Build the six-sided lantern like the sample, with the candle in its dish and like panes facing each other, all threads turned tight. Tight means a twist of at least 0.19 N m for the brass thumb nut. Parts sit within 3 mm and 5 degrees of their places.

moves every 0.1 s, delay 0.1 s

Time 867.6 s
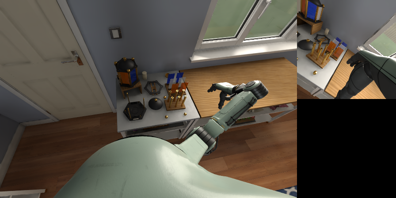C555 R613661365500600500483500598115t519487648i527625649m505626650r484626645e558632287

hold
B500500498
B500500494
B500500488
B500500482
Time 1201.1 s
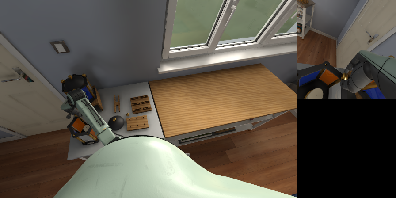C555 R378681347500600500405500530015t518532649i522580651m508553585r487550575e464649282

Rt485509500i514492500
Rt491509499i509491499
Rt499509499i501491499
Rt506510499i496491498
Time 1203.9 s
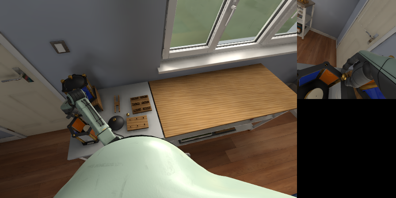C555 R378681347500600500405500530000t505543649i534569650m508553585r487550575e464649282

Rt511504499i494496498
Rt512505499i494495498
Rt512506498i493495498
Rt511507497i494494497
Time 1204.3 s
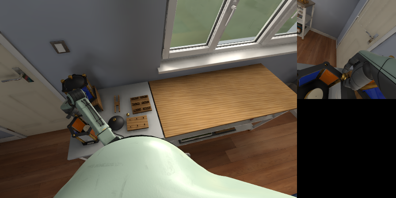C555 R378681347500600500405500530005t510539649i529573651m508553585r487550575e464649282

Rt509508497
Rt504499500i497501500
Rt502497500i499504500
Rt501496500i499505500
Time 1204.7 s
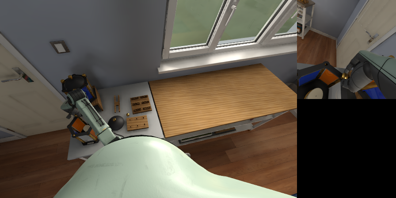C555 R378681347500600500405500530009t518536649i522576650m508553585r487550575e464649282

Rt497497500i503503500
Rt490500500i509500500
Rt485505500i515495500
Rt485509500i514492500
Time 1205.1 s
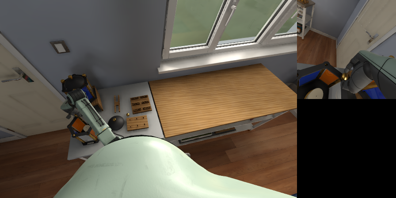C555 R378681347500600500405500530015t515533649i525580650m508553585r487550575e464649282

Rt492509500i507492500
Rt501510499i500491499
Rt507510499i495490498
Rt508509499i495491498
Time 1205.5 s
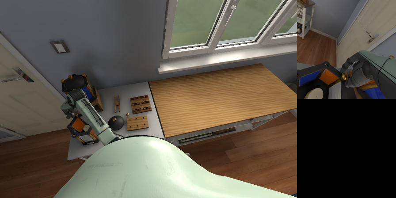C555 R378681347500600500405500530000t502543649i537570650m508553585r487550575e464649282

Rt508504500i496495499
Ri495496498
Rt510503499i495496498
R500501500t510503499i494496498
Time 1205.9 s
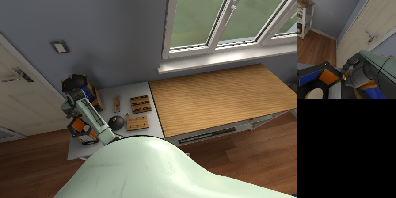C555 R378681347500600500405500530000t505543649i534569651m508553585r487550575e464649282

Rt512504498i494496497
Rt512505498i493495497
Rt512507498i494494498
Rt510508498i495493498
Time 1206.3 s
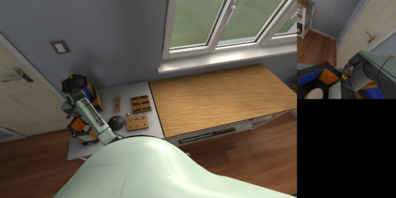C555 R378682347500600500405500530007t513538649i526575650m508553585r487550575e464649282

Rt508509498
Rt503498500i498503500
Rt501495500i499505500
Rt499496500i502505500
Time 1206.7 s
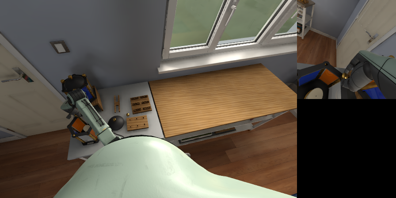C555 R378682347500600500405500530009t519536649i521576650m508553585r487550575e464649282

Rt493498500i507502500
Rt487503500i513497500
Rt484508500i514492500
Rt489509499i510491499
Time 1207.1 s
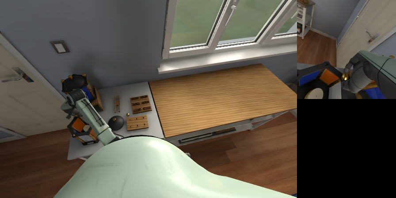C555 R378682347500600500405500530014t512533649i528580651m508553585r487550575e464649282

Rt497510499i502491499
Rt505510499i497491498
Rt508509499i494491498
Rt508505500i496494499
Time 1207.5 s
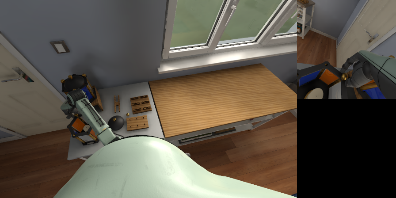C555 R378682347500600500405500530000t503544649i536569650m508553585r487550575e464649282

Rt508504500i496495499
Rt509504499i496496498
Rt510504499i495496498
Rt511504498i494496497
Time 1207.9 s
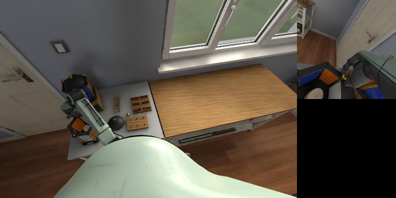C555 R378681347500600500405500530001t506542649i533570650m508553585r487550575e464649282

Rt511505498i493496497
Rt512506498i493495498
Rt511507498i494493498
Rt509508498
